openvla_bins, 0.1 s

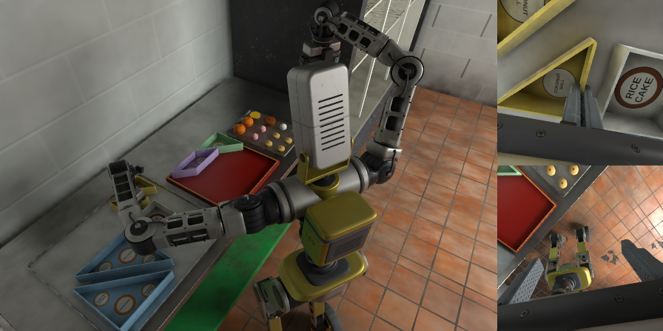R 234 -304 1152, 1 71 70, 91 -30 28, 110. L -421 163 1260, 1 71 70, 83 39 -41, 3. Base. Camera 1031, -1 -71 -70

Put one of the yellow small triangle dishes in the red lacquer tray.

128 128 128 128 128 128 255 128 127 126 128 128 128 0 128 128 128
